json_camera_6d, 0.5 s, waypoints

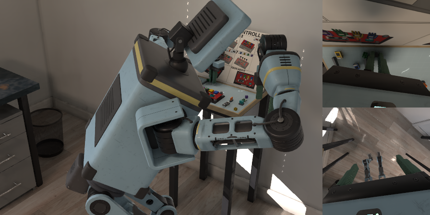R 352 -13 1381, 0 88 48, 12 48 -87, 110. L 276 -145 2177, 0 88 48, 64 36 -68, 11. Base. Camera 1757, 0 -88 -48
{"right": {"position": [0.352, -0.013, 1.381], "rotation": [0.992, -0.062, 0.107, 0.123, 0.478, -0.870], "gripper": 0.110}, "left": {"position": [0.276, -0.145, 2.177], "rotation": [0.767, -0.309, 0.562, 0.641, 0.364, -0.675], "gripper": 0.011}, "base": [0.000, 0.000, 0.000]}

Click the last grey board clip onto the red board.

{"right": {"position": [0.352, -0.013, 1.381], "rotation": [0.992, -0.062, 0.107, 0.123, 0.478, -0.870], "gripper": 0.110}, "left": {"position": [0.275, -0.158, 2.154], "rotation": [0.736, -0.325, 0.593, 0.677, 0.350, -0.648], "gripper": 0.006}, "base": [0.000, 0.000, 0.000]}
